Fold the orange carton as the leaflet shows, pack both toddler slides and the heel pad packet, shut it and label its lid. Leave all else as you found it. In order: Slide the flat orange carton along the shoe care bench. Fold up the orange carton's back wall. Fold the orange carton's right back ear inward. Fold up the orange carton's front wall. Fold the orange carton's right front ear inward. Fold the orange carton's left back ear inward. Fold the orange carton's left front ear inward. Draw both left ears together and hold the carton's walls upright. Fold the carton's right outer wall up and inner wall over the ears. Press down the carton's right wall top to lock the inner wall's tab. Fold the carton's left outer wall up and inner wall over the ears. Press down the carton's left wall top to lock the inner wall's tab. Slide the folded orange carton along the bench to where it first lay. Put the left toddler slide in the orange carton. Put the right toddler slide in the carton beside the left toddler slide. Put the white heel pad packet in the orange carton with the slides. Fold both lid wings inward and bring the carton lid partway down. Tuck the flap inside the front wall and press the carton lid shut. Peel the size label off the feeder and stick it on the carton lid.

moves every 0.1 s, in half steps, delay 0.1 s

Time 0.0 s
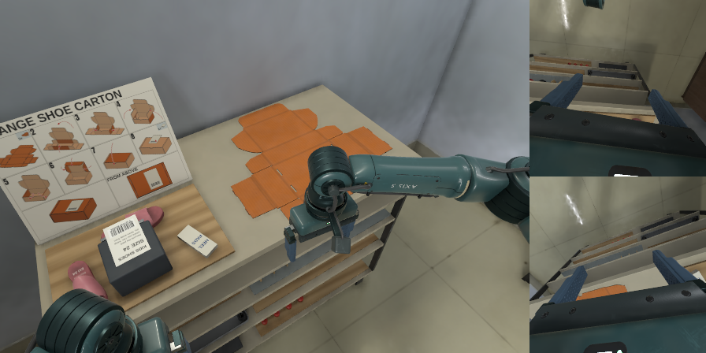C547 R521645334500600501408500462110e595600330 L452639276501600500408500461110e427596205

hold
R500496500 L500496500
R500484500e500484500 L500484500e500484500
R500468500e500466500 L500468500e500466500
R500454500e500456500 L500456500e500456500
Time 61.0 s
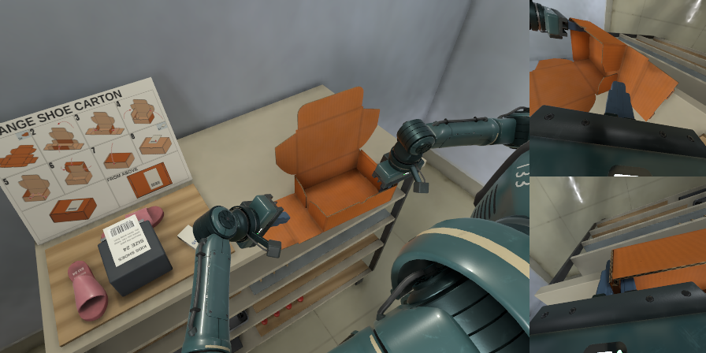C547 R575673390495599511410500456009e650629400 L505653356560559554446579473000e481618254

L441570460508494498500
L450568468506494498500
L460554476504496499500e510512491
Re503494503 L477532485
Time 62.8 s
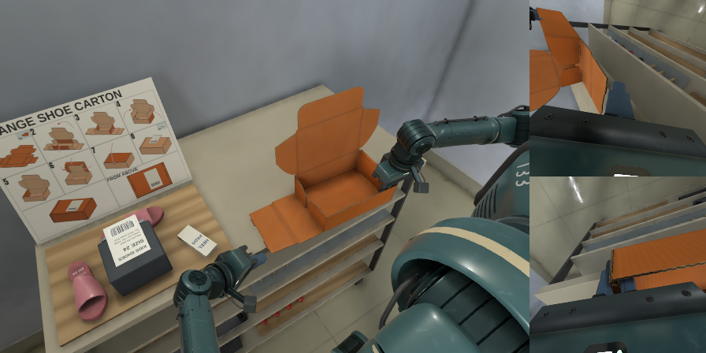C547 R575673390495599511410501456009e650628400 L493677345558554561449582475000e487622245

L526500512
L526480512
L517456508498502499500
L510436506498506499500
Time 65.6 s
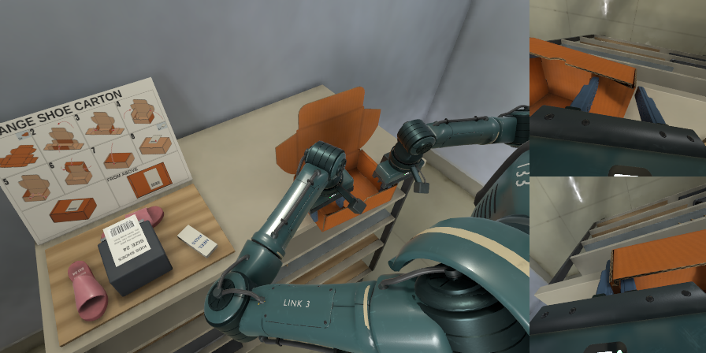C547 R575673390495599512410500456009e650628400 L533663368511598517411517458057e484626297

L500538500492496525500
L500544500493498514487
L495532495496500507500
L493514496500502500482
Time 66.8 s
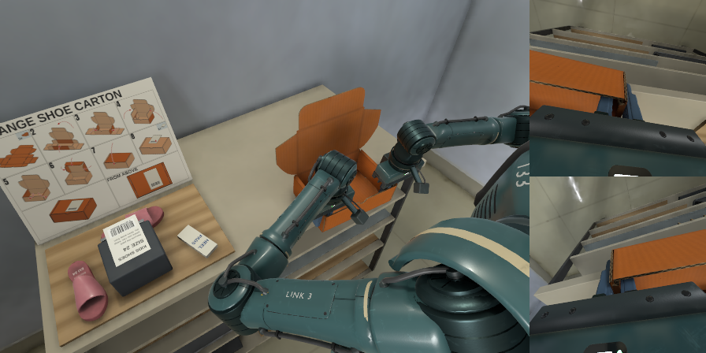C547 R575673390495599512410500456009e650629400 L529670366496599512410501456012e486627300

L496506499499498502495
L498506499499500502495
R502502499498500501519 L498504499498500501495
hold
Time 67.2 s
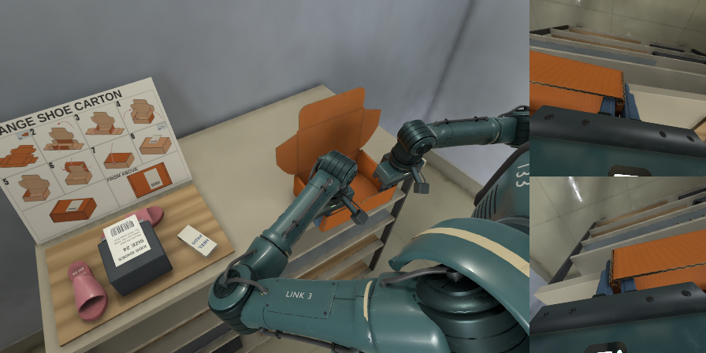C547 R575673390495599512410500456011e650629400 L529670366495599512410500456008e486627300

R500500500
hold
R498492501
R499456502
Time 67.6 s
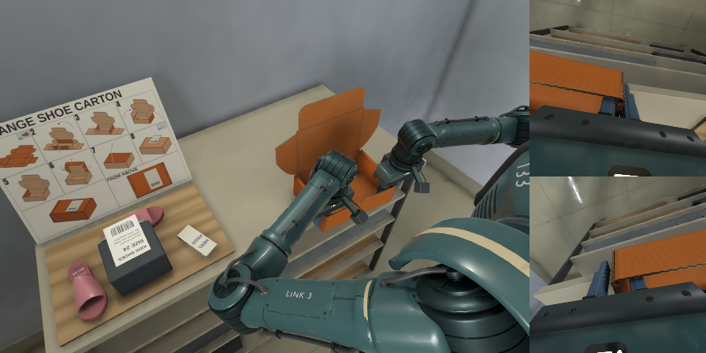C547 R575673390494599511410500456028e650629400 L529670366495599512410500456008e486627300

R499418502e485458527
R499406502e484428540
R495414504498500501500e488418541
R478440502490500509500e494446524
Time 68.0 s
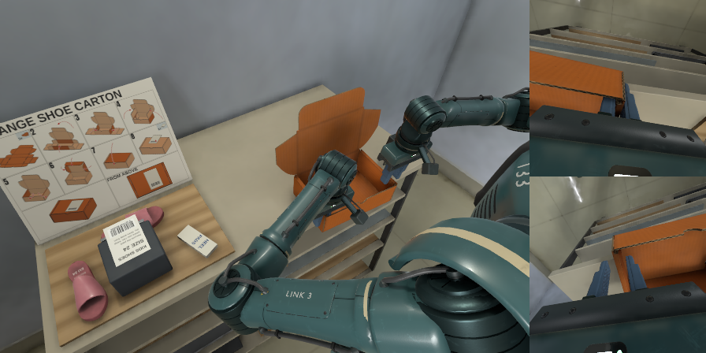C547 R574656391494599511410499456028e648620405 L529670366495599511410500456008e486627300

R460468498481498520500
R442484499473498530500
R428494501469498537472
R415498500468496542500
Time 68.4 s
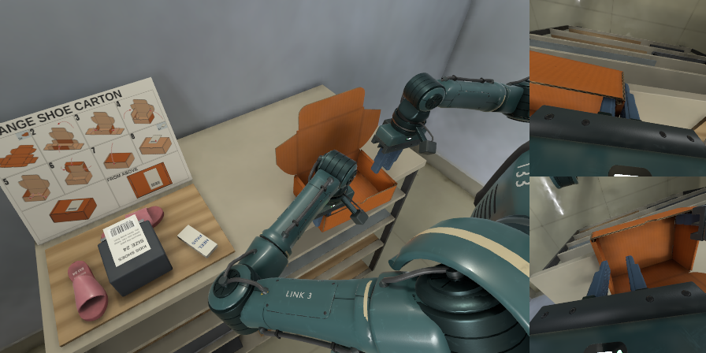C547 R562649391474596492414473457023e648616407 L529670366494599512410500456008e486627300

R404500499470498543500
R398504499475500544500
R391508496480500543500
R392512486486500531500
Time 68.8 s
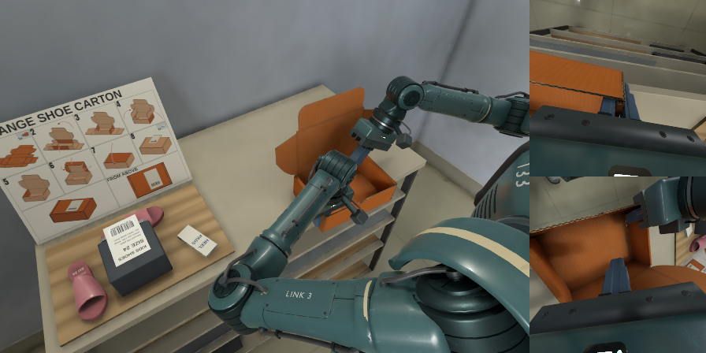C547 R540650390446579473429439465000e642625403 L529670366494599511410500456008e486627300

R400516473493500519500
R413518468e433510483
R431516469499500504500
R459508480501500502500
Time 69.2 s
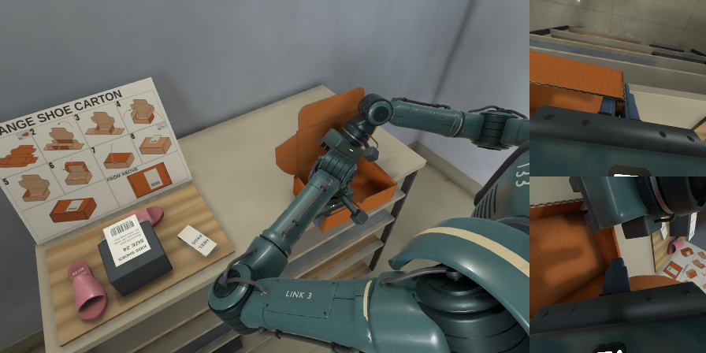C547 R522653383439573469434432468000e628628398 L529670366495599511410500456008e486626300

hold
hold
R500502500
R500504500
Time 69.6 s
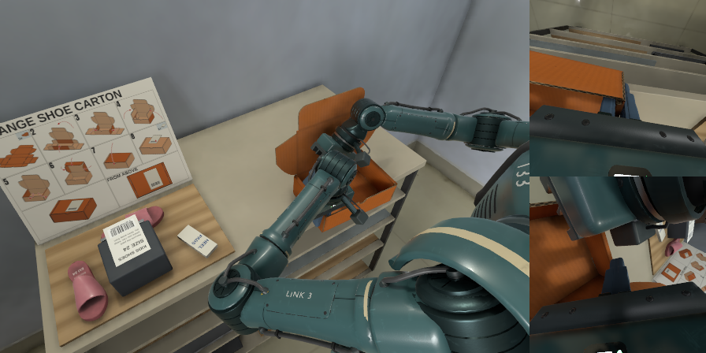C547 R520653382439573470434432467000e627628398 L529670366494599511410500456008e486626300

R499514502500502500500
R499522504500504500500
R501524502
R501522502
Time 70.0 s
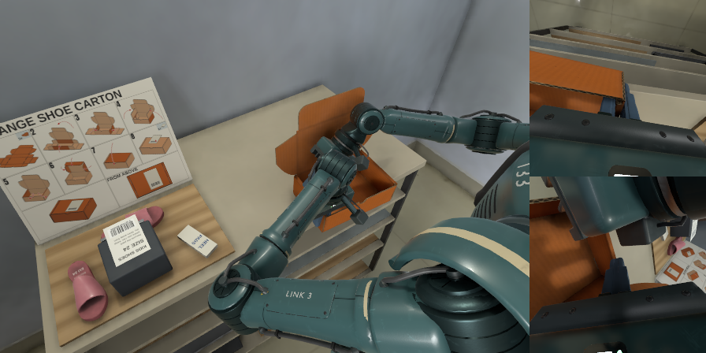C547 R520656383438573471434432469000e627630397 L529670366495599511410500456008e486626300

R500528500499500498500
R502534499
R502536499
hold
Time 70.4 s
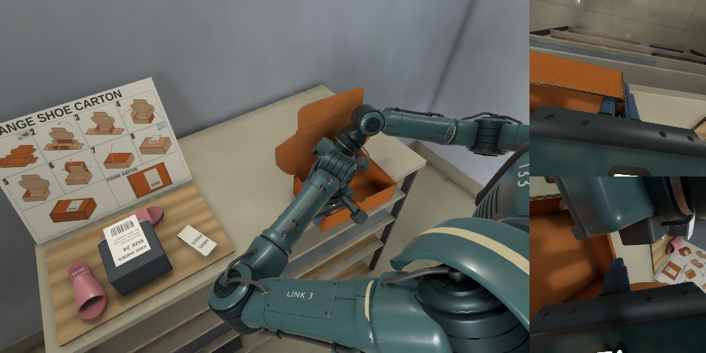C547 R519657383436571470436429469000e628631396 L529670366495599511410500456008e486626300

hold
hold
R503538497 L498506501501500502509
R503540497
R501540498 L498502501500500500509
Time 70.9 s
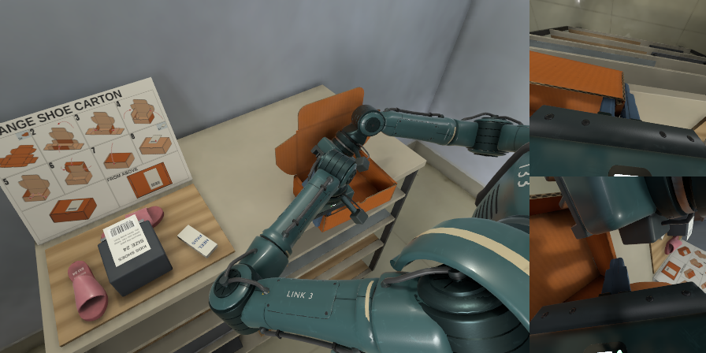C547 R519657383436571470436429469000e628631396 L528671366494599511410500456010e486627300

R501540498
hold
hold
hold
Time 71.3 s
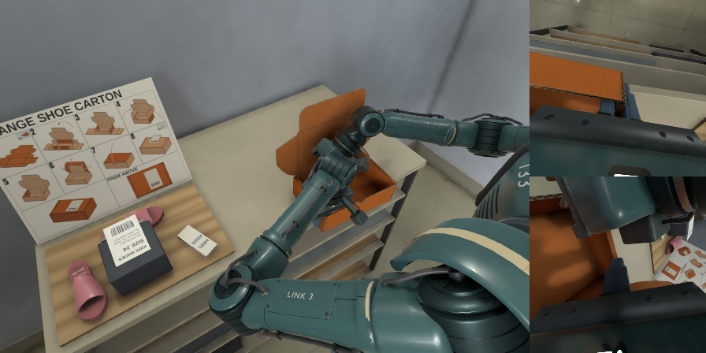C547 R519657383436570470437429469000e628631396 L528671366494599511410500456010e486627300

R503508497 L500500500500500500490
R506478498501500489500
R515466502505500486500
R530470511510500483500
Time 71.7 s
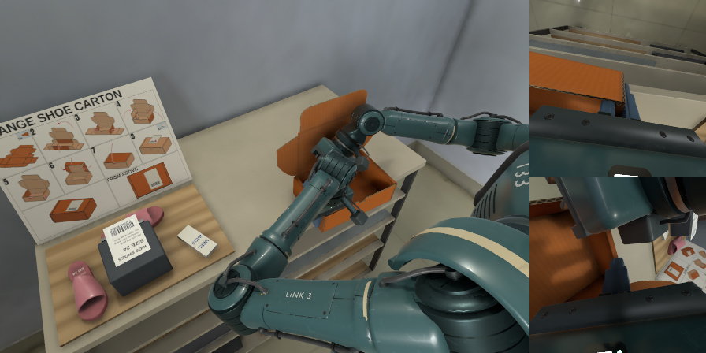C547 R520656383438573470434432469000e627630397 L528671366495599511410500456009e486627300

R558484522514500469500
R579488530518500458500
R586490533520498453500e505442532
R583492531522498451500
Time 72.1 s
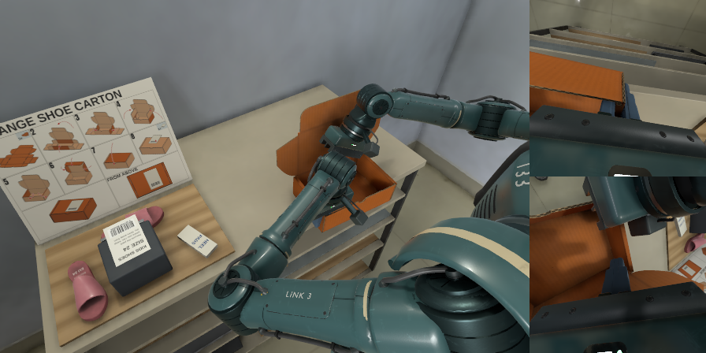C547 R534650388459589481419455462000e629618404 L528671366494599511410500456009e486627300

R578496529522500451500
R571502526522500452500
R567504525522498452500e480456510
R567504525520500451500e483442513
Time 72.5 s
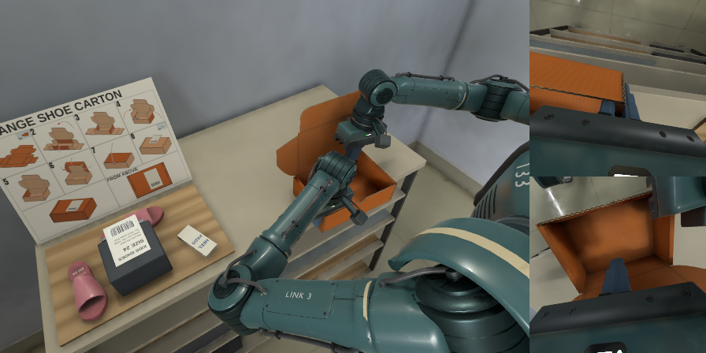C547 R550650395493600498410493457000e626608407 L528671366494599511410500456009e486627300

R567510527519500455500e489440513
R566514528517500462500e497446511
R551522521510500477500e506462509
R535528513e517476508
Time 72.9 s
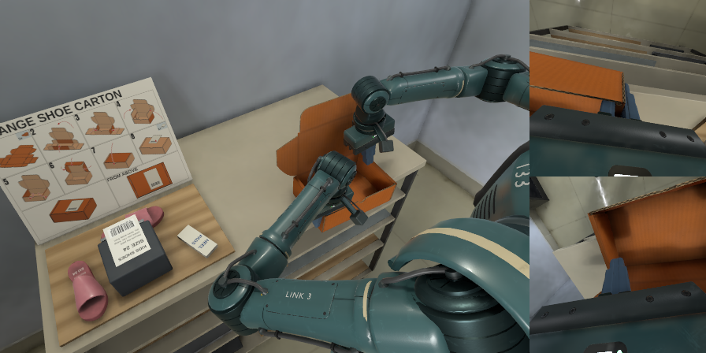C547 R563651400521597511412524459000e624599409 L528671366495599511410500456009e486627300

R519530507e514490505
R505528503e504500501
R500526500e498506499
R500530500
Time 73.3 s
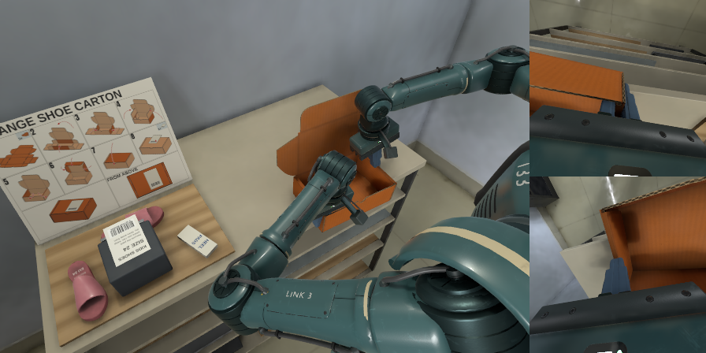C547 R568657402525596512413528459000e627595411 L528671366495599511410500456009e486627300

R502538501 L498502501
R502544501
R502546501
hold
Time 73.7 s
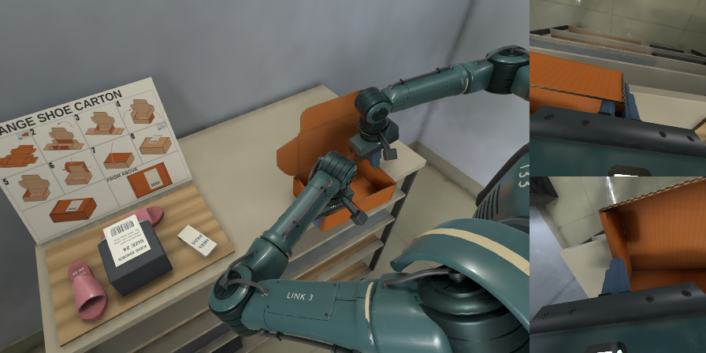C547 R567657402525596513413528459000e626596410 L529671365495599512411500455009e486627300

hold
R505502503
R508460508497500503500
R525432524494500510500
